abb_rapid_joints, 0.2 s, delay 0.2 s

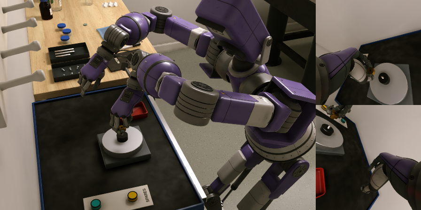R joints 130 67 -91 110 77 -56 3, 563 -245 125, 29 -18 -94, 75 65 10, 35, tips 16 12 124, 15 81 125, 6 43 74, -10 40 66. L joints 141 10 -100 100 81 -103 122, 496 -7 123, 2 3 -100, -80 -60 -4, 17, tips 16 -30 124, 24 -64 125, 6 -60 125, -10 -43 56. Torso joints 422. Base. Camera 665 862 888, -25 -75 -61, -95 32 -1
T_ROB_R: MoveAbsJ [129.8,66.6,-91.5,110.5,77.2,-56.1,3.0], vmax, fine, tool0;
T_ROB_R: g_MoveTo 35.0;
T_ROB_R: Set_thumb [15.5,12.1,124.4];
T_ROB_R: Set_index [15.1,80.9,125.2];
T_ROB_R: Set_middle [6.3,43.5,74.0];
T_ROB_R: Set_ring [-9.9,40.5,65.9];
T_ROB_L: MoveAbsJ [141.4,10.1,-100.5,100.3,80.7,-102.6,122.0], vmax, fine, tool0;
T_ROB_L: g_MoveTo 17.3;
T_ROB_L: Set_thumb [15.8,-29.6,123.9];
T_ROB_L: Set_index [24.3,-63.9,125.2];
T_ROB_L: Set_middle [6.1,-59.8,125.0];
T_ROB_L: Set_ring [-10.1,-42.8,55.7];
Set_torso [422.4];
Set_base [0.0,0.0,0.0];

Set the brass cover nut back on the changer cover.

T_ROB_R: MoveAbsJ [129.9,66.5,-91.4,110.4,77.3,-56.2,2.9], vmax, fine, tool0;
T_ROB_R: g_MoveTo 35.2;
T_ROB_R: Set_thumb [15.7,12.0,124.4];
T_ROB_R: Set_index [15.3,80.6,125.3];
T_ROB_R: Set_middle [6.3,43.5,74.1];
T_ROB_R: Set_ring [-9.9,40.5,65.8];
T_ROB_L: MoveAbsJ [143.2,2.2,-103.0,90.1,88.7,-103.7,130.2], vmax, fine, tool0;
T_ROB_L: g_MoveTo 2.4;
T_ROB_L: Set_thumb [18.2,-43.6,119.9];
T_ROB_L: Set_index [21.7,-51.5,121.2];
T_ROB_L: Set_middle [6.2,-58.9,124.7];
Set_torso [421.1];
Set_base [-0.1,0.0,0.0];
